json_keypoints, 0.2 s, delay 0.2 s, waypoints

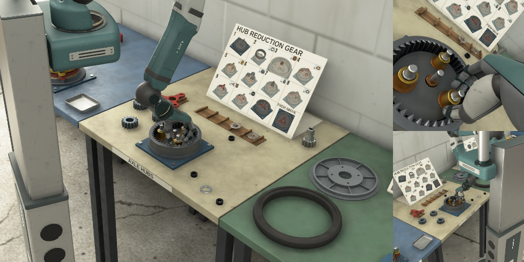R 362 52 61, 0 2 -100, 100 10 0, 34, tips 15 23 124, 24 71 125, 7 71 125. Base. Camera -263 -1368 1084, 37 76 -54, 91 -42 3
{"arm": {"points": [362.0, 50.3, 181.2, 334.8, 49.7, 61.3, 388.3, 54.9, 61.1], "thumb": [14.7, 22.6, 124.5], "index": [23.6, 71.2, 125.4], "middle": [6.5, 71.5, 124.9]}, "base": [0.0, 0.0, 0.000]}

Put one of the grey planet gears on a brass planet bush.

{"arm": {"points": [362.9, 52.1, 187.1, 334.0, 51.4, 67.2, 390.7, 56.9, 67.1], "thumb": [14.7, 16.8, 124.5], "index": [23.5, 76.8, 125.4], "middle": [6.5, 76.8, 124.8]}, "base": [0.3, 0.0, -0.001]}
